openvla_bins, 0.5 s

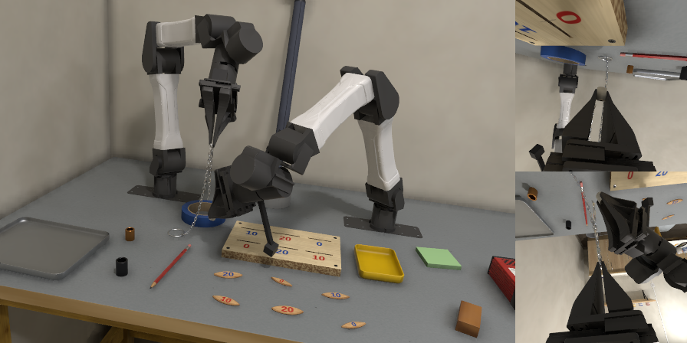R -92 -62 870, -14 90 -41, 99 15 -1, 4. L -90 91 904, -77 15 62, -59 17 -79, 15. Camera 464, 9 -94 -32

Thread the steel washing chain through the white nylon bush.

138 132 120 122 128 128 0 128 128 128 128 128 128 38
